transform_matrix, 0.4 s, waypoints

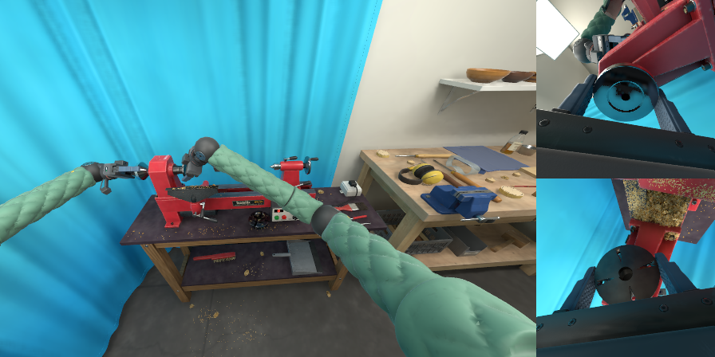R 825 296 282, 40 63 -67, -87 3 -50, 79. L 824 471 287, -4 -100 1, 71 -4 -70, 77. Base. Head -5 36. Camera 152 0 718, 80 -7 -60, -9 -100 1
right matrix: 0.298 -0.866 0.401 0.825 -0.776 0.025 0.630 0.296 -0.556 -0.499 -0.665 0.282; gripper: 0.079
left matrix: -0.703 0.710 -0.043 0.824 0.025 -0.036 -0.999 0.471 -0.711 -0.703 0.007 0.287; gripper: 0.077
base: 0.000 0.000 0.000
head: -0.086 0.630

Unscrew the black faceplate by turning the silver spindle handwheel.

right matrix: 0.298 -0.866 0.402 0.823 -0.777 0.024 0.628 0.296 -0.554 -0.500 -0.666 0.282; gripper: 0.069
left matrix: -0.707 0.706 -0.037 0.826 0.023 -0.029 -0.999 0.470 -0.707 -0.707 0.004 0.287; gripper: 0.091
base: 0.000 0.000 0.001
head: -0.093 0.635
